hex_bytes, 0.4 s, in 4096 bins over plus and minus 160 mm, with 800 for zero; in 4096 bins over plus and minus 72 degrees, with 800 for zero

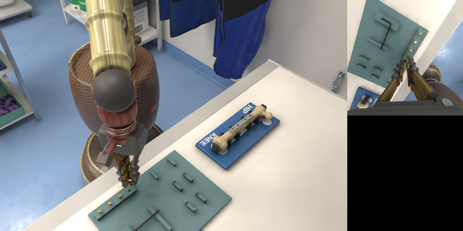R -106 661 427, 2 100 -4, -96 3 28, 7. Base. Camera 730, 0 72 70, 100 0 0

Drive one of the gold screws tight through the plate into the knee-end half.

5525595B18D69756FBFF2800800800
